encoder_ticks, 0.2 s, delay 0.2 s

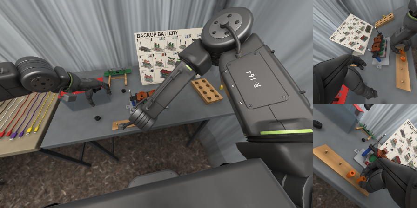R joints 110 7 -126 127 52 -72 131, 398 7 37, 0 0 -100, 100 0 0, 7, tips 13 30 103, 20 51 105, 5 49 105, -8 34 52, -17 33 47. L joints 123 60 -123 123 90 -43 18, 465 160 157, 0 0 -100, -71 71 0, 68, tips 12 1 104, 20 -80 106, 5 -80 105, -9 -34 55, -18 -33 50. Torso joints 625. Base. Camera 127 -13 507, 59 -12 -80, -19 -98 0
3304,2133,614,3494,2640,1223,3541,7,13,30,103,20,51,105,5,49,105,-8,34,52,-17,33,47,3445,2731,653,3453,3076,1562,2256,68,12,1,104,20,-80,106,5,-80,105,-9,-34,55,-18,-33,50,625,0,0,2048

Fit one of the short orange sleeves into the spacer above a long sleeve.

3413,2229,654,3522,2744,1262,3427,0,14,45,98,18,42,102,4,42,101,-8,34,50,-17,33,44,3445,2731,653,3453,3075,1562,2257,68,12,1,104,20,-79,106,5,-80,105,-9,-34,55,-18,-33,49,625,0,0,2048
